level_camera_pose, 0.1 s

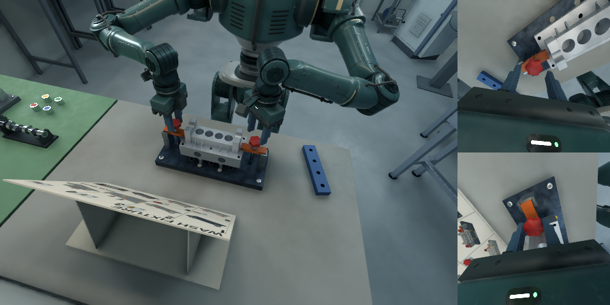R -142 477 490, 1 100 -1, 39 0 92, 35. L 108 445 428, 0 100 -1, -52 1 85, 50. Base. Camera 618, 4 78 62, 100 -6 0
R464619373501600499539500592035 L527611357500600499448501585050 B500500500

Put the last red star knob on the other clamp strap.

R464619373501600499539501592000
